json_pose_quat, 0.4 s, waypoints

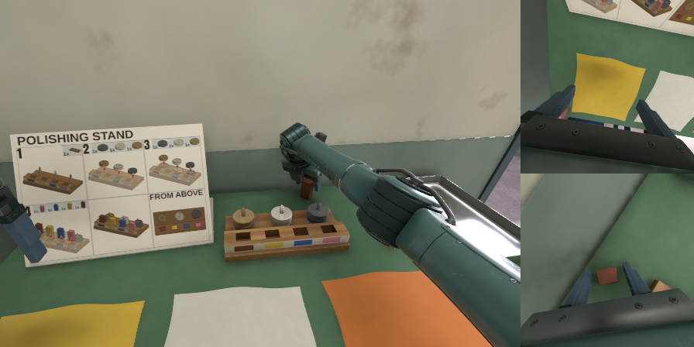R 718 -219 54, 34 -34 -88, -69 -72 1, 55. L 368 333 209, -1 0 -100, 1 -100 0, 110. Base. Head -6 31. Camera 119 -9 468, 85 -9 -52, -10 -99 0
{"right": {"position": [0.718, -0.219, 0.054], "rotation": [0.097, 0.900, -0.359, 0.227], "gripper": 0.055}, "left": {"position": [0.368, 0.333, 0.209], "rotation": [0.000, 1.000, 0.003, -0.003], "gripper": 0.110}, "base": [0.000, 0.000, 0.000], "head": [-0.101, 0.549]}

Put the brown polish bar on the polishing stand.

{"right": {"position": [0.718, -0.219, 0.055], "rotation": [0.092, 0.902, -0.356, 0.226], "gripper": 0.041}, "left": {"position": [0.368, 0.332, 0.209]}, "head": [-0.100, 0.551]}
